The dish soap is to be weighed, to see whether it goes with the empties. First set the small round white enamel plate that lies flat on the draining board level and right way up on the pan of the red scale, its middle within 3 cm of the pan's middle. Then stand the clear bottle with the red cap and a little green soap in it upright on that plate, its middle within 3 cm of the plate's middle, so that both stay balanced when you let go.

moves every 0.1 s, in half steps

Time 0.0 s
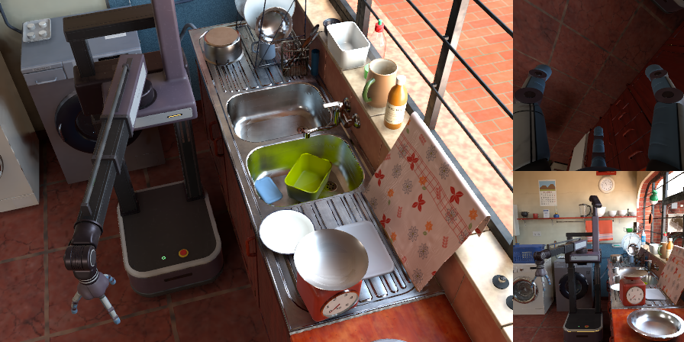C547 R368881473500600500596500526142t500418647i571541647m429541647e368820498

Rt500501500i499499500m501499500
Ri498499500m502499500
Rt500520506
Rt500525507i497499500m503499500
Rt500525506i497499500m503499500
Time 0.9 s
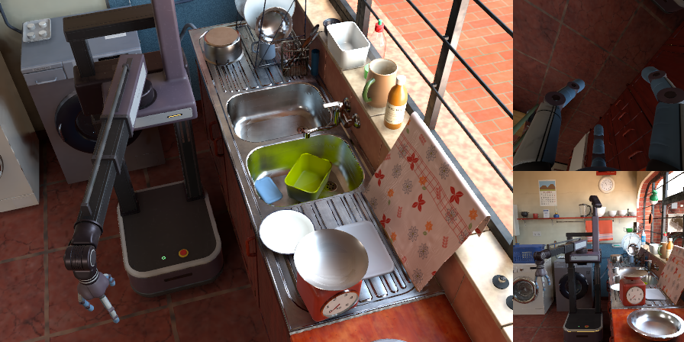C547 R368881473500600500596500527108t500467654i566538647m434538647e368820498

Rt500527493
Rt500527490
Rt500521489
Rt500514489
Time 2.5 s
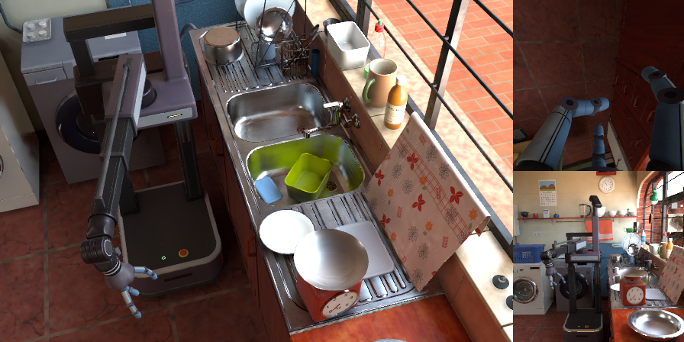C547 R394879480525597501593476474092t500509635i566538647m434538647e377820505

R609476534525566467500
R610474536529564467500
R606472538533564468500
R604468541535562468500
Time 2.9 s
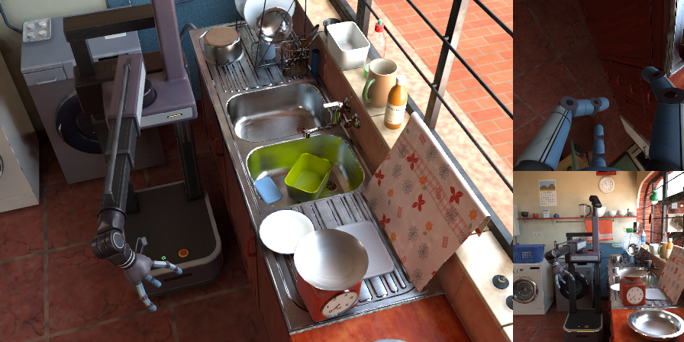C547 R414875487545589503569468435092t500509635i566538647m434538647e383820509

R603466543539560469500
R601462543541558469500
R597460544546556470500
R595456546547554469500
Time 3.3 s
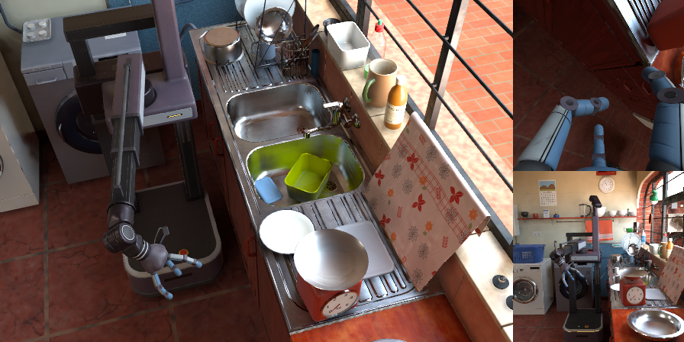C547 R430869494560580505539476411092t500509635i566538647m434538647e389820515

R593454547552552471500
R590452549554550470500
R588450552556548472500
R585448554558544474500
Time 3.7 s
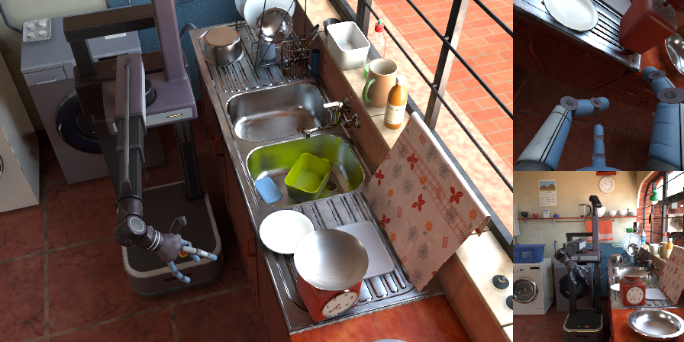C547 R445861502574567508511500401092t500509635i566538647m434538647e395820520

R583448555563542475500
R579446555565538475500
R577444556567536476500
R573442558567532476500
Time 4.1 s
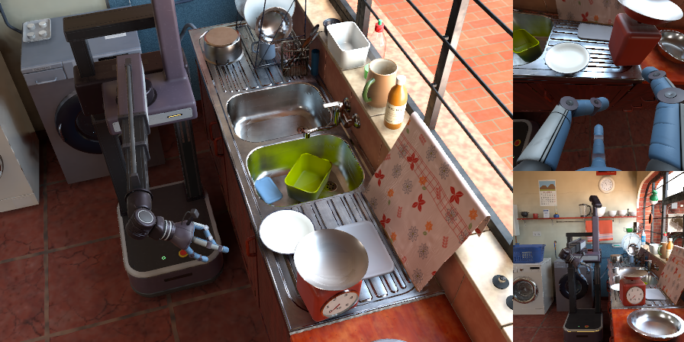C547 R458852511584553512492535407092t500509635i566538647m434538647e401820527

R571440561569530478500
R568440563569526478500
R566438564572524480500
R562438566572520481500
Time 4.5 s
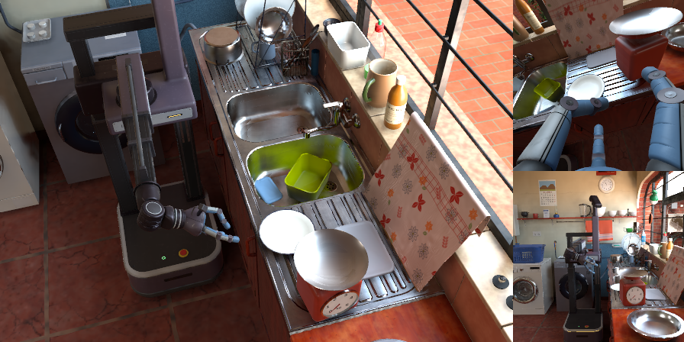C547 R469843521591537517485568428092t500509635i566538647m434538647e406820534

R560436567574516481500
R557436571576512483500
R555436574574510483500
R550440577573506485500
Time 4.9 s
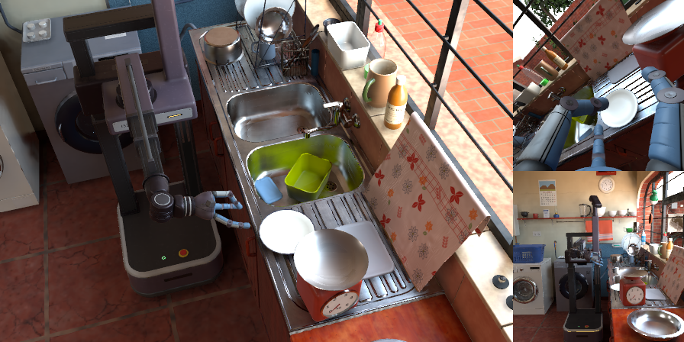C547 R479832532596520522489592463092t500509635i566538647m434538647e412820541

R545446573565502489500
R538454567555500490500
R530464554543498492500
R521474541532498495500
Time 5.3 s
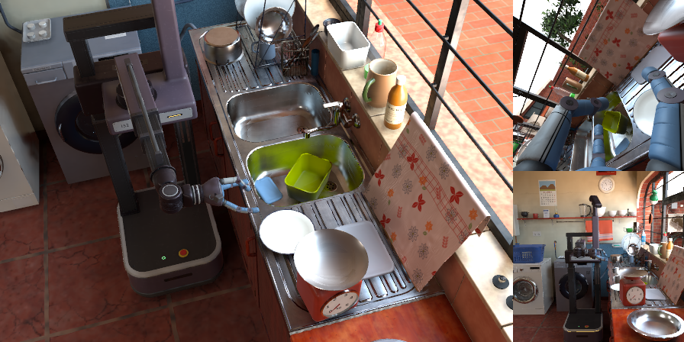C547 R485825543596508526494599492092t500509635i566538647m434538647e417820550

R513482526520498497500
R506490513
hold
R502498502
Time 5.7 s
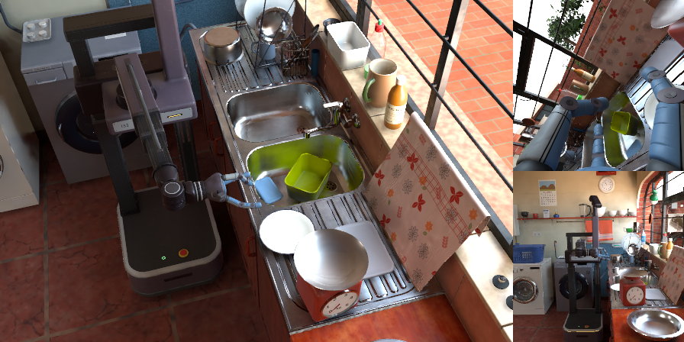C547 R486823545596505527495600498092t500509635i566538647m434538647e418820552

hold
hold
hold
R500502500
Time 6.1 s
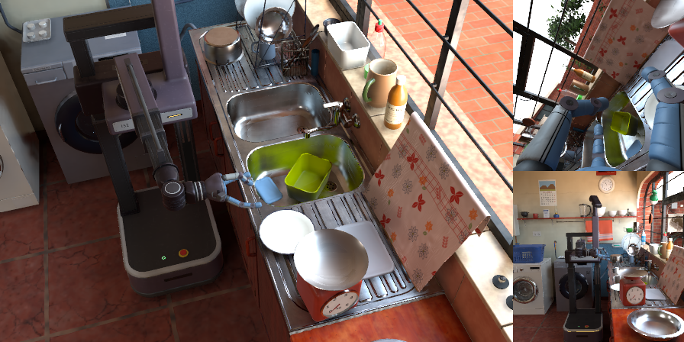C547 R486823545596505527495600498092t500509635i566538647m434538647e418820552

R500508500e498510502
R500518500e498520502
R500532500e498534502
R500544500e498544502
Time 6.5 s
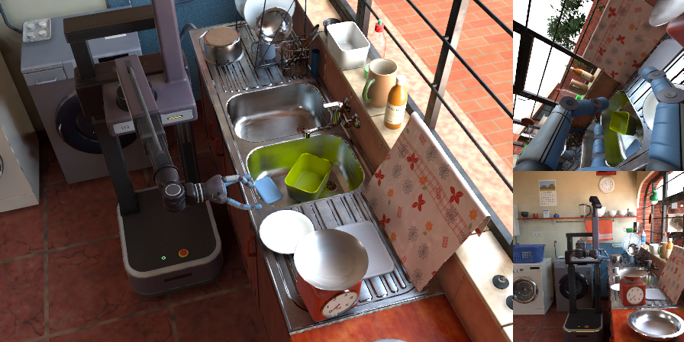C547 R486826545596506527495600498092t500509635i566538647m434538647e418822552

R500556500e498552502
R500566500e498558502
R500572500e500560502
R500572500e500562502
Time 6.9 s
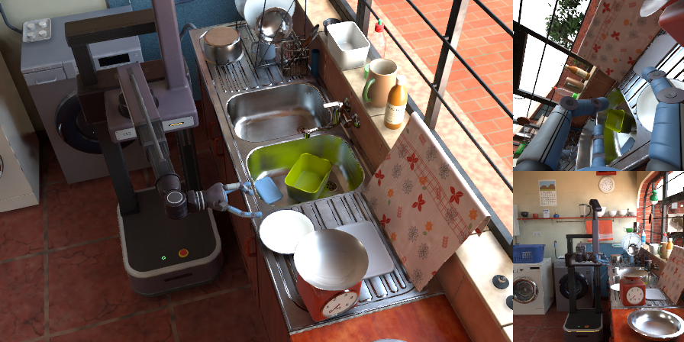C547 R486835545596506527494600498092t500509635i566538647m434538647e418831552

R500570500e500560502
R500566500e498560502
R500566500e498560502
R500564500e498560502
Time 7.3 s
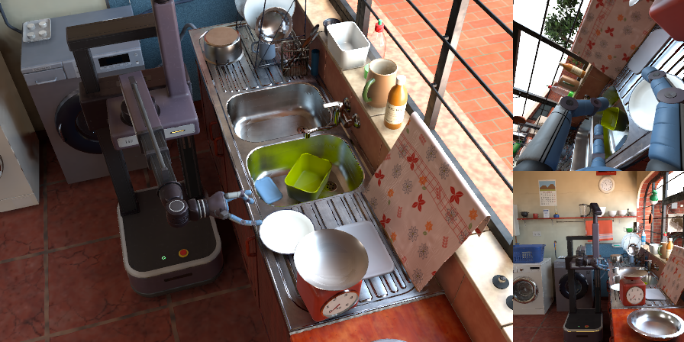C547 R486845545596507527493600498092t500509635i566538647m434538647e418841552

R500568500e498560502
R500568500e498560502
R500568500e498560502
R500566500e498560502
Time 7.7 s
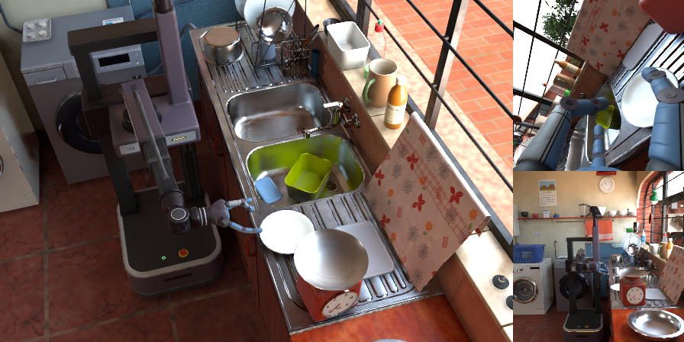C547 R486856545596507527493600498092t500509635i566538647m434538647e418851552

R500566500e498560502
R500564500e498560502
R500564500e498560502
R500566500e498560502
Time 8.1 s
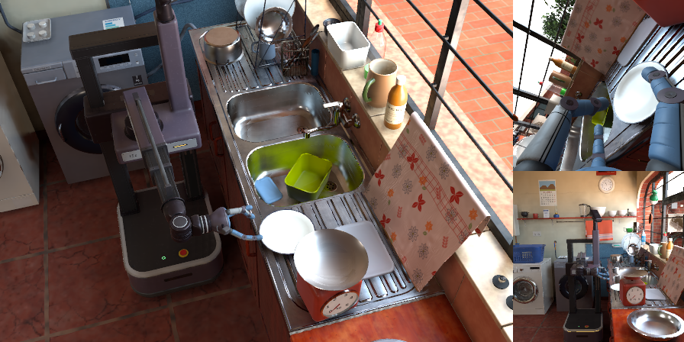C547 R486866545596507527493600498092t500509635i566538647m434538647e418861552

R500566500e498560500
R500566500e498560500
R500566500e498560500
R500566500e498560500
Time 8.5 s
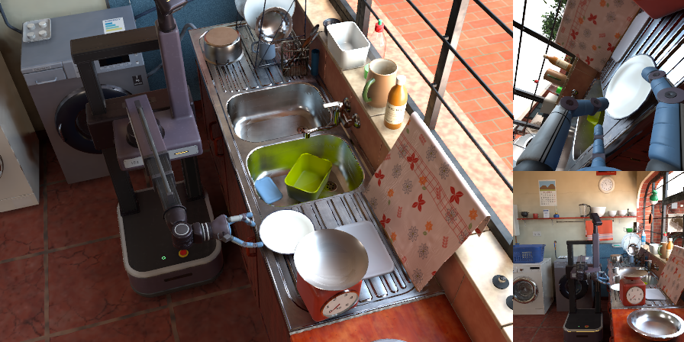C547 R486876545596507527493600498092t500509635i566538647m434538647e418871552

R500564500e498560500
R500562500e498560500
R500556500e498560500
R500546500e498554500
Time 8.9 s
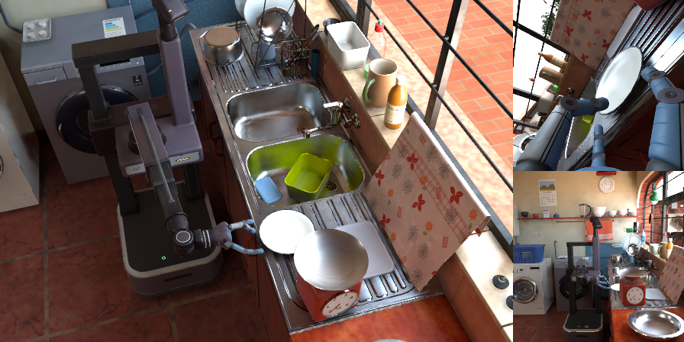C547 R486886545596506527494600498092t500509635i566538647m434538647e418881552

R500532498e498538500
R500518498e498522500
hold
hold
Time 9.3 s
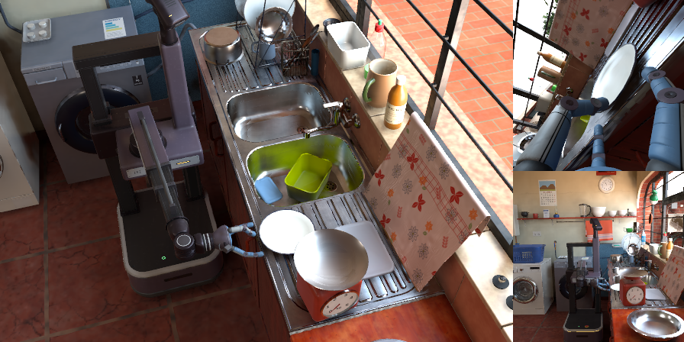C547 R486889545596505527495600498092t500509635i566538647m434538647e418886552

hold
R509500505
R519500507502502500500
R530500511
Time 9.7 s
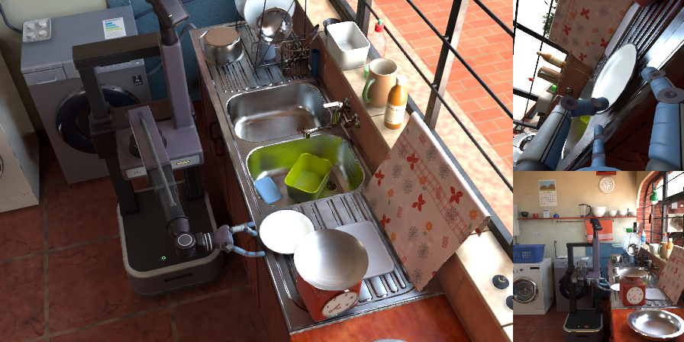C547 R488889546596505527495600499092t500509635i566538647m434538647e419886552

R534500510
R532504509500500502500
R526508508
R521512506499500504500
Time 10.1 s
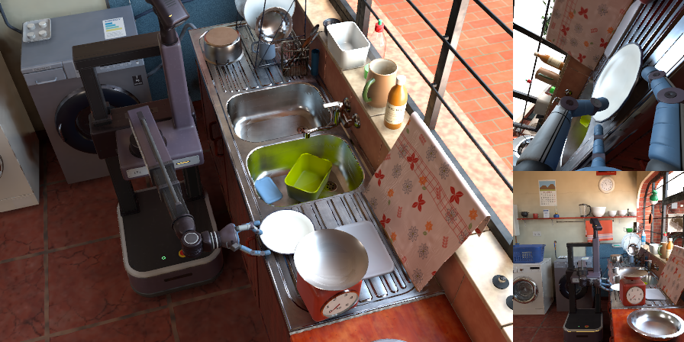C547 R493890547596506526494600499092t500509635i566538647m434538647e423886554

R519514507497500507500
R521510506
R525506506
R530502507
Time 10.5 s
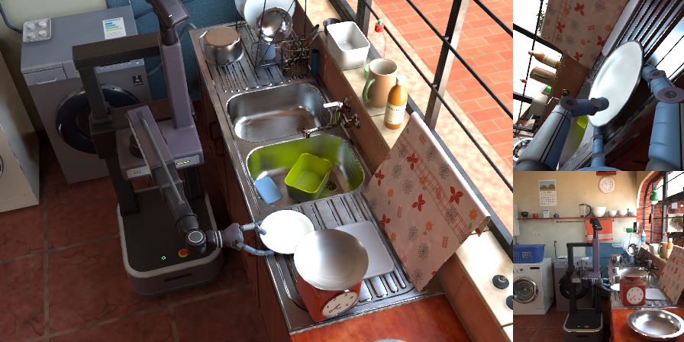C547 R496891548596509526491600498091t500509635i566537647m434537647e426886555

R532502509i500501499m500501499
R532502509i500503499m500502499
R530500509i500504498m500504498
R521500506i500505499m500505499
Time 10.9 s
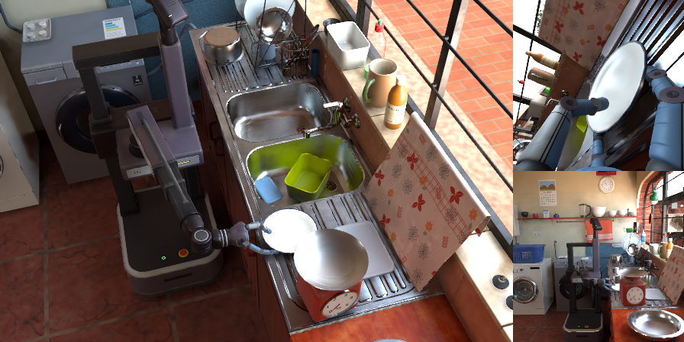C547 R501891549596509526491600497091t500509635i566537646m434537646e430886556

Ri499506499m500506499
hold
hold
Ri492497501m508497501
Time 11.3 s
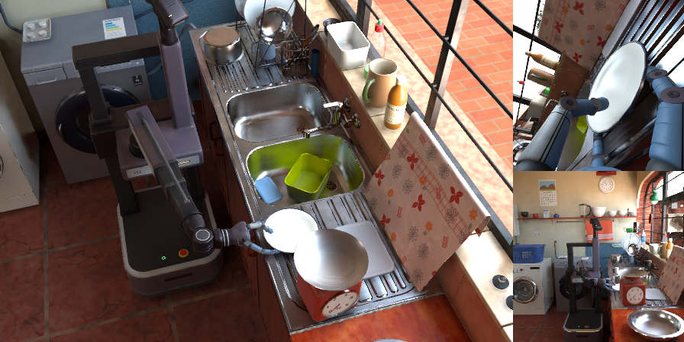C547 R501891550596509526491600498091t500509635i567537646m434537646e431886556

Ri488495502m511495502
R504500499i490495502
Ri496497501m504497501
Ri499497500m501496500
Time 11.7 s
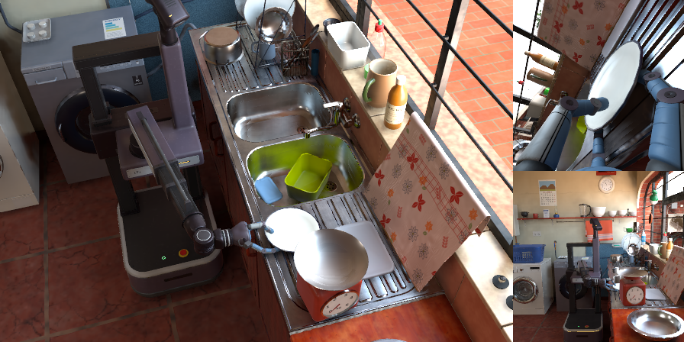C547 R502891550596509526491600498079t500509635i558533647m441533647e432886556

R500498500i500496500m500495500
Ri499496500m501495500
hold
hold
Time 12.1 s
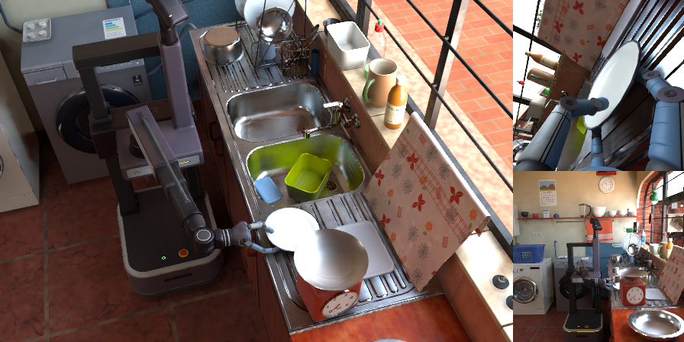C547 R502891550596509526491600498077t500509635i559530647m441529647e432886556

Ri484495501m516496501
Ri483495501m517496501
Ri487495501m514496501
Ri500497500m501497500
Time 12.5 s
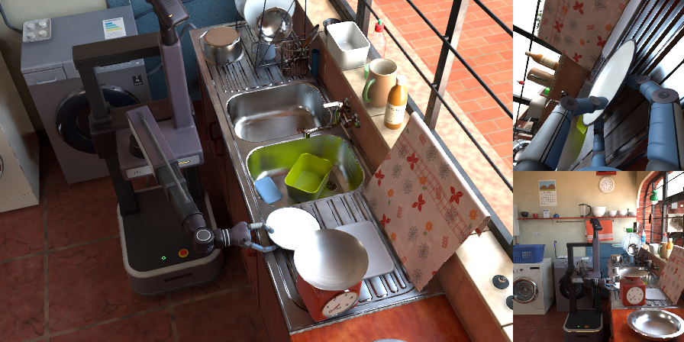C547 R502891550596509526491600498060t500508637i546527648m455527648e432886556

Rt500501498i508498500m492498500
Rt500500498i511499499m489499499
hold
R500500500t500501497
